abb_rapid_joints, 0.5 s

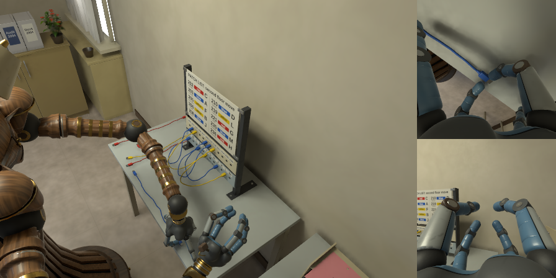R joints 88 88 -117 112 79 49 132, 716 -444 1201, 82 39 42, 57 -51 -64, 50, tips 0 -35 179, 35 0 179, 0 35 179, -35 0 179. L joints -4 77 -103 81 79 -75 -83, 574 -226 795, 0 0 -100, 99 17 0, 20, tips 0 20 163, 146 0 157, 0 -20 163, -144 0 160. Torso joints 322. Base. Camera 374 -921 2049, 33 68 -65, 91 -42 2
T_ROB_R: MoveAbsJ [88.2,87.8,-117.3,112.2,79.2,49.3,132.1], vmax, fine, tool0;
T_ROB_R: g_MoveTo 50.2;
T_ROB_R: Set_thumb [0.0,-35.0,179.1];
T_ROB_R: Set_index [34.7,0.0,178.7];
T_ROB_R: Set_middle [-0.1,34.8,179.0];
T_ROB_R: Set_ring [-34.7,0.1,178.8];
T_ROB_L: MoveAbsJ [-3.8,77.4,-103.2,80.7,79.0,-75.2,-83.0], vmax, fine, tool0;
T_ROB_L: g_MoveTo 20.2;
T_ROB_L: Set_thumb [0.0,19.9,162.9];
T_ROB_L: Set_index [146.0,-0.1,157.4];
T_ROB_L: Set_middle [0.0,-19.8,162.5];
T_ROB_L: Set_ring [-143.6,0.3,159.8];
Set_torso [322.4];
Set_base [0.0,0.0,0.0];

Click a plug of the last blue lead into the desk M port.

T_ROB_R: g_MoveTo 50.0;
T_ROB_R: Set_thumb [0.0,-34.3,179.1];
T_ROB_R: Set_index [34.8,0.0,178.7];
T_ROB_R: Set_middle [-0.1,35.3,179.0];
T_ROB_R: Set_ring [-34.7,0.0,178.7];
T_ROB_L: MoveAbsJ [-4.2,76.5,-104.4,79.9,78.6,-73.8,-83.0], vmax, fine, tool0;
T_ROB_L: g_MoveTo 12.4;
T_ROB_L: Set_thumb [0.0,14.9,162.9];
T_ROB_L: Set_index [146.1,-0.1,157.3];
T_ROB_L: Set_middle [0.0,-14.8,162.5];
T_ROB_L: Set_ring [-145.6,0.3,157.7];
Set_base [0.2,0.0,0.0];
